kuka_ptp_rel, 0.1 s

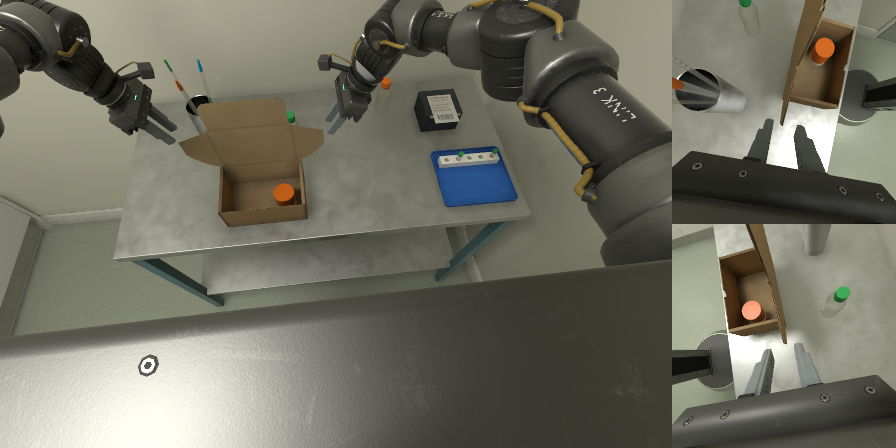R joints 82 7 -113 46 -44 30 -129, 662 -57 224, 0 48 -88, 100 0 0, 29. L joints 84 25 -116 37 -59 39 -159, 662 329 239, 0 -37 -93, -100 0 0, 30. Torso joints 944. Base. Camera 110 -7 817, 42 -5 -91, -11 -99 0

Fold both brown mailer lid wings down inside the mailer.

R: PTP_REL {A1 -1.05, A2 -1.66, A3 -0.88, A4 -2.74, A5 0.76, A6 0.95, A7 -0.18}
R: GRIP(26.1)
L: PTP_REL {A1 -0.91, A2 -0.87, A3 -1.36, A4 -0.67, A5 2.23, A6 0.71, A7 1.47}
L: GRIP(26.8)
